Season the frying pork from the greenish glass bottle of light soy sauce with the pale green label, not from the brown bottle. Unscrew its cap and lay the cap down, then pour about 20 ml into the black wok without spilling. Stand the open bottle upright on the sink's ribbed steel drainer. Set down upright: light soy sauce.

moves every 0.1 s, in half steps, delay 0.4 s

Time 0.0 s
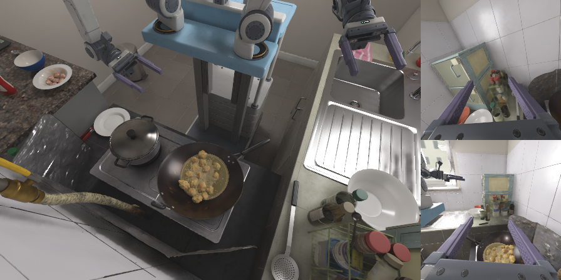C560 R456608369582507443442510419080e415532416 L601576341496513401403525508080e561507412

hold
E490498
E465493
E431486
E400480
E382476
E382476
E400480
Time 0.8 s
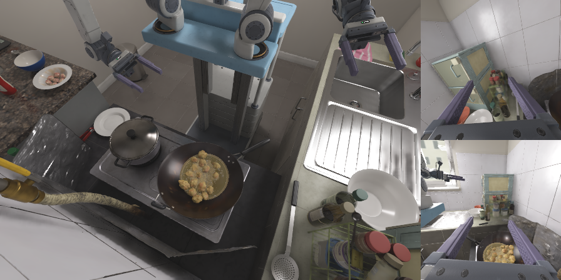C560 R456608369582507443442510419080e415532416 L601576341496513401403525508080e561507412

E434486
hold
hold
hold
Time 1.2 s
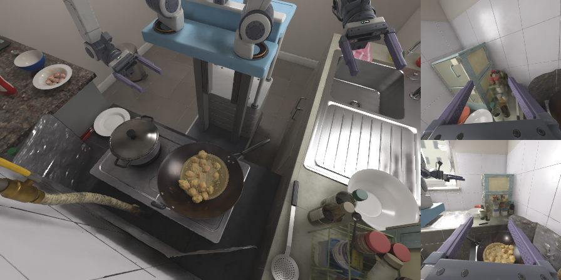C560 R456608369582507443442510419080e415532416 L601576341496513401403525508080e561507412

hold
hold
hold
hold
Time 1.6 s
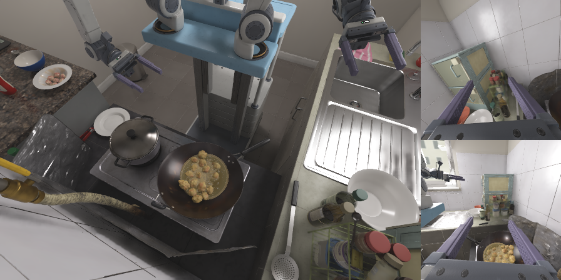C560 R456608369582507443442510419080e415532416 L601576341496513401403525508080e561507412

R500508500e500508500 L500508500e500508500
R500522500e500522500 L500522500e500522500
R500542500e497542499 L500542500e502540499
R500558500e497558497 L500558500e508552497
R500566500e494564496 L500566500e510558499
R500564500e496564495 L500564500e508560499
R500560500e497560499 L500560500e504558499
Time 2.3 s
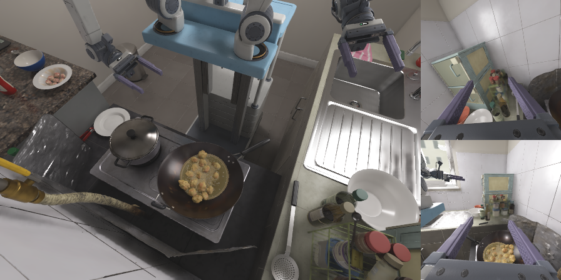C560 R456610369582507443442510419080e415533416 L601578341496513401404525508080e562509412

R500550500e503552503 L500550500e492554503
R500534500e507536508 L500534500e486544503
hold
hold
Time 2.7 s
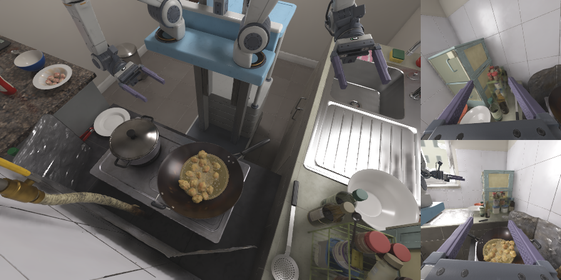C560 R456622369582507443442510419080e414545415 L601589341496513401403525508080e563520412

hold
hold
R508498499504496501500 L509514490503504501500
R516494497509490501500 L521528480506508500500
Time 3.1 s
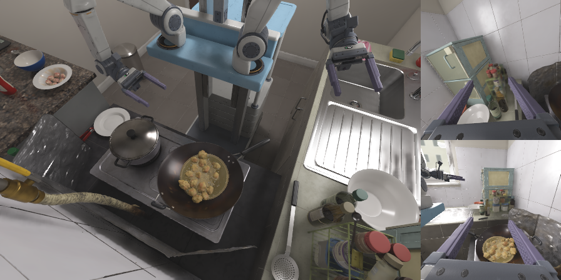C560 R456626369582507443442510419080e415549416 L601593341496513401404525508080e562525412

R530488494516480505500 L538552462513516502500
R539484491523472505500 L552572447520522502500
R547480490527466506500 L561588437523526501500
R551478489530464507500 L567596431526528502500
R554476490532462508500 L571600429526530502500
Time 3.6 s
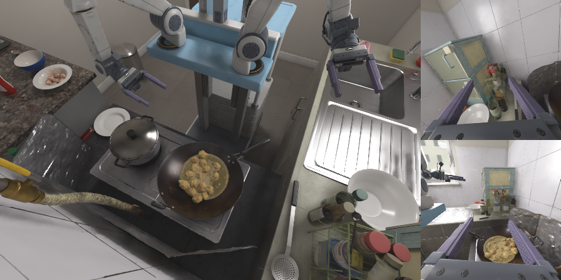C560 R457626369583508444444511418080e416549416 L602595340494514401404525509080e564526412

R554476490532462508500 L573602429526530502500
R554476490532462508500 L573602429526530502500
R552476491532462506500 L573600429525530500500
R552478491533464510500 L573600429525530500500
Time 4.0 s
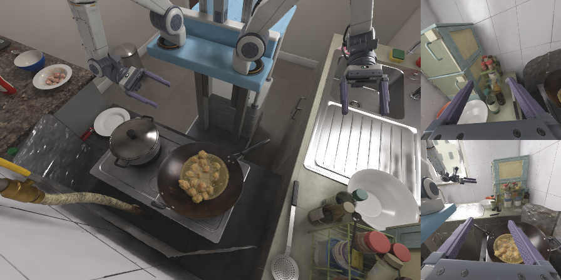C560 R464623368590517461458521412080e424544415 L611607331481525405406522525080e580533404

R553482488532466514500 L574600431525528500500
R551490487528472520500 L567596435523528501500
R549496488525476525500 L562592439523526501500
R546502486524478528500 L544594449522524501500
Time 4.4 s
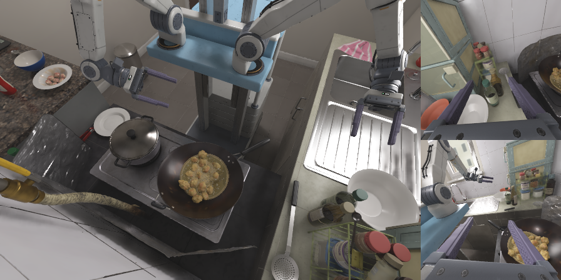C560 R472619366595526484475536410080e433542412 L622623319464538415412516544080e596547394

R548504486524478532500 L523602456519522500500
R548506486524478532500 L504596469516518499500
R546506486522478533500 L494580477513514500500
R539506489520482527500 L494552487508508499500
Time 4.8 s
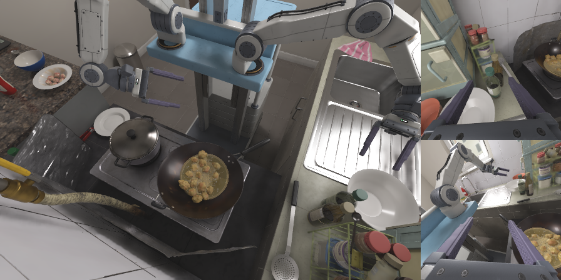C560 R482617364592538508487550414080e442541408 L634640308449549429421507561080e610576381

R530504490516486522500 L494530494
R521502493510492516500
hold
R504500501501498504500
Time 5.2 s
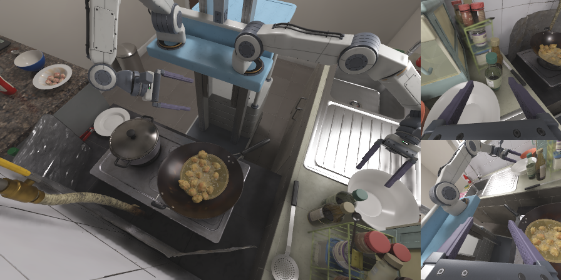C560 R488618362584550523488558419080e448542405 L635654303443555439427501569080e613592376

R500500500
hold
hold
L500500500
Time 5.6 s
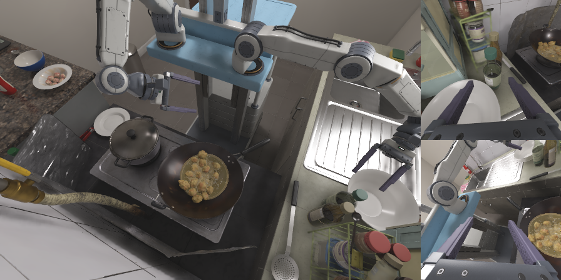C560 R492618361576557531486562422080e452544403 L635658302442556441429500570080e613596375

L492510494
L483526487
L466548476
L454568465
L443576456
L441576450
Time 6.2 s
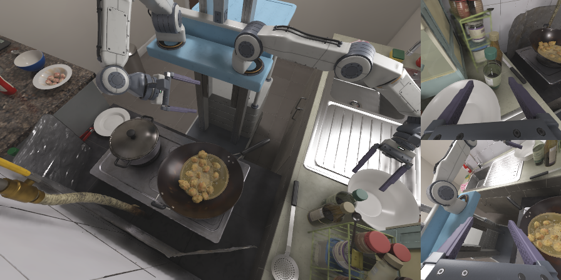C560 R492618361576557532486562422080e452544403 L634658302442556441428500570080e612596374

L443564452
L453550455
L462538462
L471528470
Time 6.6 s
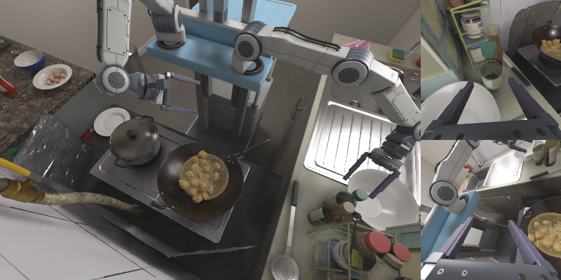C560 R492618361576557532486562422080e452544403 L627668296442556441429500570080e610600369

L481518481
hold
hold
L497500499500500500460
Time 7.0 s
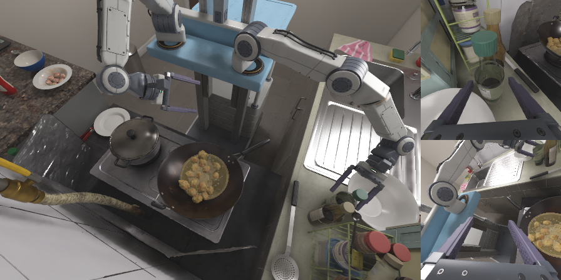C560 R492618361576557532486562422080e452544403 L620676289442556441429500570080e607604365

L500500500500500500460
L500500500500500500460
L500500500500500500490
L500500500500500500490
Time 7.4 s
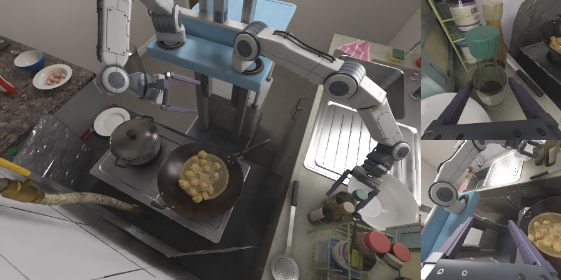C560 R492618361576557532486562422080e452544403 L618678287442556441429500570080e606604364

L500500500500500500490
hold
hold
hold
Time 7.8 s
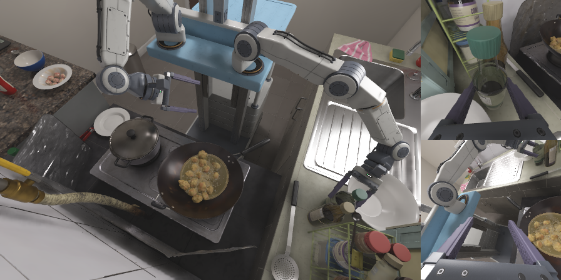C560 R492618361576557532486562422080e452544403 L618678287442556441429500570064e606604364

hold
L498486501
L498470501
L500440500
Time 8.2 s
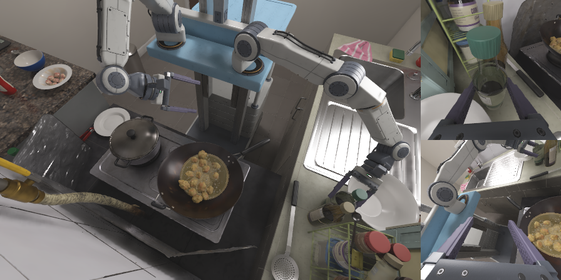C560 R492618361576557532486562422080e452544403 L618678287442556441428499570064e606605364

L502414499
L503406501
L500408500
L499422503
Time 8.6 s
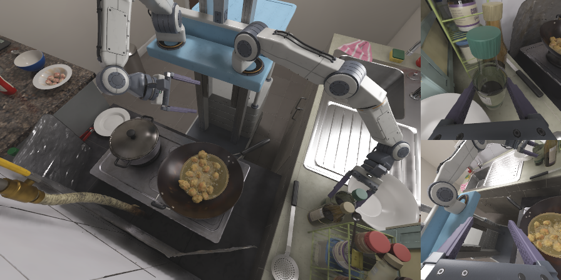C560 R492618361576557532486562423080e452544403 L618677287442556441428499570064e606603364

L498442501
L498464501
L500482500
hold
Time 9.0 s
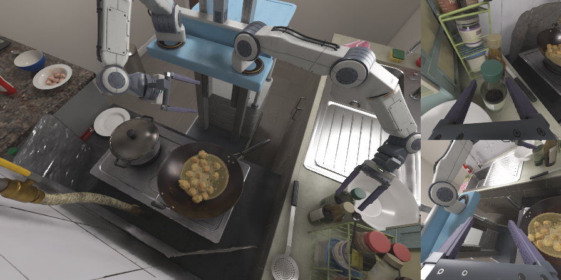C560 R492618361576557532486562422080e452544403 L618663287442556441428500570066e605591365

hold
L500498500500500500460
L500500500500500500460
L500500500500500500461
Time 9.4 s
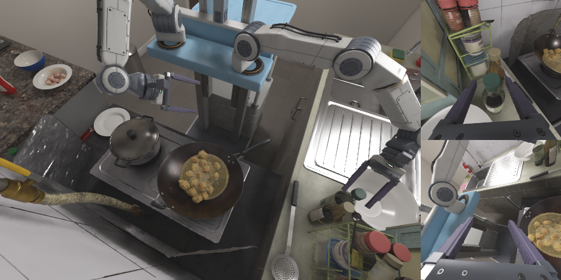C560 R492618361576557532486562422080e452544403 L618656287442556441428500570065e604586366

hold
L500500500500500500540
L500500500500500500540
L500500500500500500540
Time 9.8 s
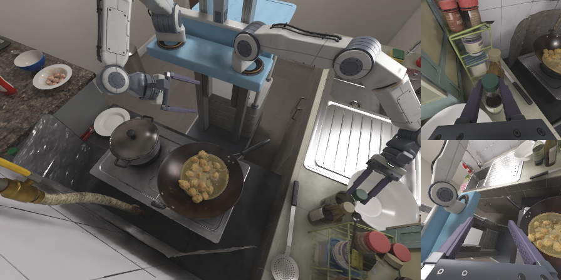C560 R492618361576557532486562422080e452544403 L618656287442556441428500570033e604586366

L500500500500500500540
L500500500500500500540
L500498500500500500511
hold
